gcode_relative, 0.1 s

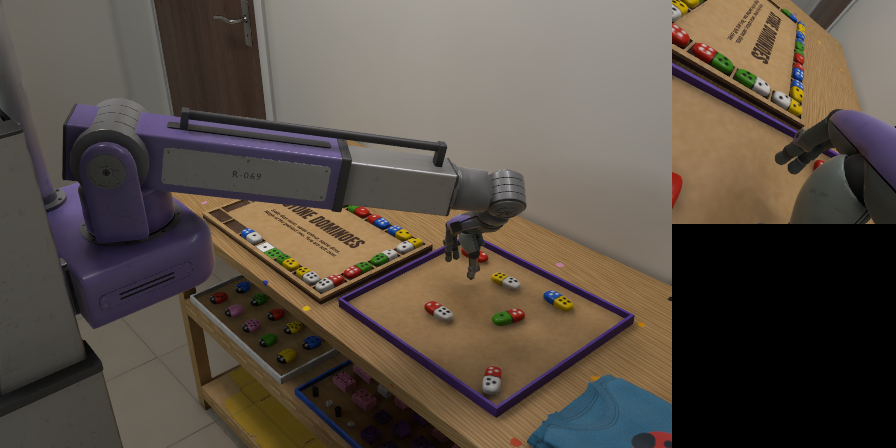R 601 -203 76, 1 1 -100, 25 97 1, 55, tips 15 12 122, 23 82 123, 6 83 123, -9 31 78, -18 32 70. Base. Camera -303 -1089 883, 50 72 -49, 80 -60 -6

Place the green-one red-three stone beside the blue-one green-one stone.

G91 G1 X0.8 Y-25.7 Z-4.2 A0.0 B0.0 C-0.6 S56.0
